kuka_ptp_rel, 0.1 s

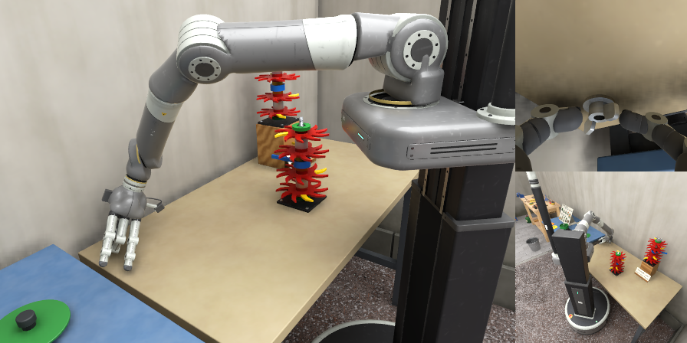R joints -4 83 -36 73 89 52 153, 778 -137 13, 45 21 -87, -35 93 4, 39, tips 0 -32 158, 30 125 157, 0 30 160, -30 125 157. Torso joints 882. Base. Camera 382 759 601, -2 -91 -41, -100 5 -6

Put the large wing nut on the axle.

PTP_REL {A1 0.13, A2 0.14, A3 0.04, A4 -0.11, A5 0.05, A6 0.00, A7 -0.11}
GRIP(31.7)
SET_thumb({thumb_x 0.0, thumb_y 4.8, thumb_z 0.0})
SET_middle({middle_x 0.0, middle_y -4.8, middle_z 0.1})
